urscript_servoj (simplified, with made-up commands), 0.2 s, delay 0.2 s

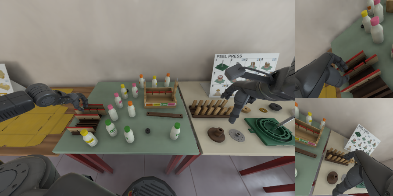R joints 137 47 -112 126 84 -74 78, 420 -155 241, 0 0 -100, 100 0 0, 96, tips 15 -12 123, 24 105 124, 6 106 125, -10 40 66, -21 39 59. L joints 76 113 -84 121 68 -47 39, 321 530 77, 0 0 -100, -94 -33 0, 16, tips 15 -31 124, 23 -62 125, 6 -62 125, -10 -40 66, -22 -39 59. Torso joints 270. Base. Camera 98 31 515, 67 27 -69, 35 -94 -2
right: servoj([2.3970, 0.8276, -1.9472, 2.1940, 1.4661, -1.2884, 1.3659])
right: rq_move(0)
right: set_thumb([0.015, -0.012, 0.123])
right: set_index([0.024, 0.105, 0.124])
right: set_middle([0.006, 0.106, 0.125])
right: set_ring([-0.010, 0.040, 0.066])
right: set_little([-0.021, 0.039, 0.059])
left: servoj([1.3326, 1.9748, -1.4634, 2.1156, 1.1909, -0.8190, 0.6764])
left: rq_move(213)
left: set_thumb([0.015, -0.031, 0.124])
left: set_index([0.023, -0.062, 0.125])
left: set_middle([0.006, -0.062, 0.125])
left: set_ring([-0.010, -0.040, 0.066])
left: set_little([-0.022, -0.039, 0.059])
set_torso([0.270])
set_base([0.000, 0.000, 0.0000])

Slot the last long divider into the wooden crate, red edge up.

right: servoj([2.3968, 0.8287, -1.9474, 2.1943, 1.4659, -1.2881, 1.3652])
right: set_index([0.023, 0.106, 0.124])
right: set_ring([-0.010, 0.041, 0.066])
left: servoj([1.3529, 1.9572, -1.5373, 2.1143, 1.1130, -0.7937, 0.7302])
left: rq_move(254)
left: set_thumb([0.015, -0.040, 0.124])
left: set_index([0.023, -0.054, 0.125])
left: set_middle([0.006, -0.054, 0.125])
left: set_ring([-0.010, -0.041, 0.065])
left: set_little([-0.021, -0.039, 0.059])
